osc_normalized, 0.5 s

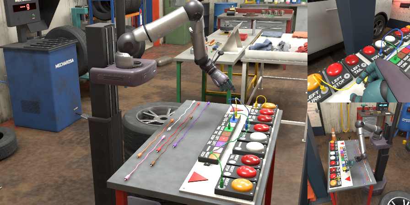R 514 327 154, 51 36 -78, 58 -82 0, 12, tips 15 27 124, 15 66 125, 7 43 75, -10 40 66, -21 39 59. Base. Camera 877 -1640 764, -37 87 -33, 92 38 -2

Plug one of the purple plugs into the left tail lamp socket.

[-0.185, -0.112, 0.067, 0.000, 0.000, 0.000, 0.74, 0.000, 0.000, 0.000, 0.000, 0.000, 0.000, 0.000, 0.000, 0.000, 0.000, 0.000, 0.000, 0.000, 0.000, 0.000, 0.000, 0.000, 0.000]
